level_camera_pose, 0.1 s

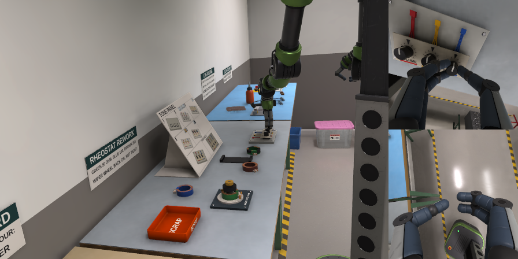R 792 343 1894, 12 87 49, 94 7 -34, 13, tips 0 -16 130, 12 14 131, -12 14 130. L 339 520 1772, 0 100 -5, 9 5 99, 10, tips 0 14 145, 12 -13 146, -12 -12 146. Base. Camera 572, -2 28 96, 100 9 0
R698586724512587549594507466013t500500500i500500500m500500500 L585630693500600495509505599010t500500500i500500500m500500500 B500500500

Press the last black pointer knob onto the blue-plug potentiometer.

R698586724512586549594506466013 L585630693500600495509505599000t500487495i500513494m500512495
